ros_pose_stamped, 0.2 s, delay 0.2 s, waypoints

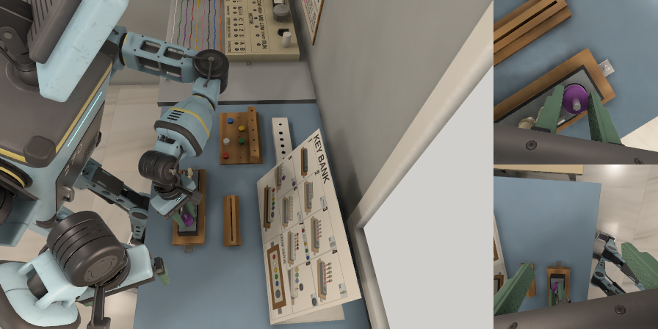R 394 -331 305, 0 -1 -100, -87 -50 0, 110. L 391 -81 73, 23 -13 -96, -52 -86 -1, 31. Base. Camera 609 -436 920, -9 55 -83, 98 19 2
right_pose: {position: {x: 0.3944, y: -0.3311, z: 0.3045}, orientation: {x: 0.866, y: -0.499, z: 0.004, w: 0.003}}
right_gripper: {position: 0.1100}
left_pose: {position: {x: 0.3911, y: -0.0809, z: 0.0730}, orientation: {x: 0.955, y: -0.266, z: 0.130, w: 0.033}}
left_gripper: {position: 0.0305}
base: {forward: 0.0000, left: 0.0000, turn_left: 0.000}

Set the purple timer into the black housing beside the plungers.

right_pose: {position: {x: 0.3937, y: -0.3318, z: 0.3042}, orientation: {x: 0.868, y: -0.496, z: 0.003, w: 0.004}}
left_pose: {position: {x: 0.3911, y: -0.0809, z: 0.0690}, orientation: {x: 0.955, y: -0.266, z: 0.129, w: 0.032}}
left_gripper: {position: 0.0001}
base: {forward: 0.0000, left: -0.0003, turn_left: 0.000}
